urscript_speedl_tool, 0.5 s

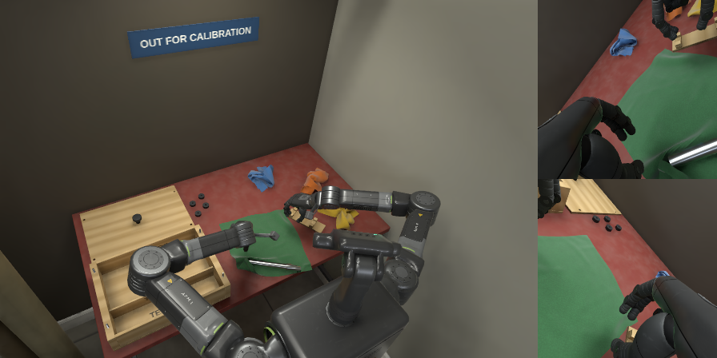R 192 1063 891, -6 100 4, -79 -7 61, 33, tips 15 23 124, 24 72 125, 6 70 125, -10 40 66, -21 39 60. L 7 1061 750, 0 100 1, 3 1 -100, 33, tips 15 -23 125, 24 -71 125, 6 -71 125, -10 -40 66, -22 -39 60. Base. Camera 2026, 6 69 72, 100 -9 0

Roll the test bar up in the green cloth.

speedl(in_tool([-0.076, 0.024, 0.000, 0.13, 0.01, -0.06]), a=5) # right
rq_move(180) # right
set_thumb([-0.001, -0.001, 0.000]) # right
set_index([0.001, -0.002, -0.001]) # right
set_middle([0.000, -0.001, 0.000]) # right
set_ring([0.000, 0.001, 0.000]) # right
set_little([-0.001, 0.000, -0.003]) # right
speedl(in_tool([0.115, 0.026, 0.049, -0.01, -0.01, 0.15]), a=5) # left
rq_move(166) # left
set_thumb([0.000, 0.000, 0.000]) # left
set_index([0.000, 0.000, 0.000]) # left
set_middle([0.000, 0.000, 0.000]) # left
set_ring([0.000, 0.000, 0.000]) # left
set_little([0.000, 0.000, 0.000]) # left
set_base([0.000, 0.000, 0.000])
